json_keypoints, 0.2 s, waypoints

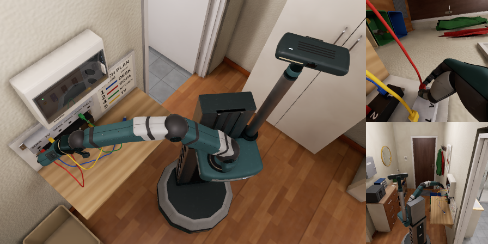R -5 -770 248, -54 -44 -72, 64 -77 -1, 5, tips 15 32 124, 16 58 126, 6 45 62. Base. Camera 495 -382 1373, -46 16 -87, 14 98 11
{"arm": {"points": [60.1, -717.0, 334.5, -12.5, -760.1, 248.3, 3.2, -779.0, 248.0], "thumb": [15.4, 32.0, 123.9], "index": [16.3, 58.0, 125.6], "middle": [6.3, 45.2, 62.5]}, "base": [0.0, 0.0, 0.000]}

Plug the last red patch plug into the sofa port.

{"arm": {"points": [58.8, -715.8, 333.1, -12.3, -762.9, 248.1, 0.5, -778.3, 248.3], "thumb": [16.6, 43.1, 120.7], "index": [17.9, 46.8, 121.9], "middle": [6.2, 45.2, 63.3]}}
